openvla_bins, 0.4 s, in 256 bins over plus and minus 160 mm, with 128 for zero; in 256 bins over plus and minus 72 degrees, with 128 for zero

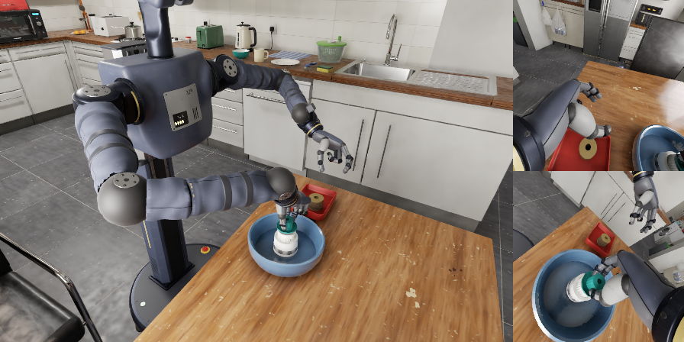R 86 142 863, 0 85 52, 47 -46 75, 24, tips 15 26 124, 24 64 126, 6 65 125, -10 43 56, -22 42 51. L 250 -9 990, -5 97 -23, -100 -4 5, 59, tips 15 -10 125, 24 -84 126, 6 -84 125, -10 -41 66, -22 -40 59. Base. Camera 689, 0 -85 -52

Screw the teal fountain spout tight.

128 128 128 128 86 102 88 128 119 129 129 135 129 128 135 129 128 128 128 128 128 128 128 128 128 128 128 128 157 128 128 128 128 128 128 128 128 128 128 128 128 128 128 128 128 128 128
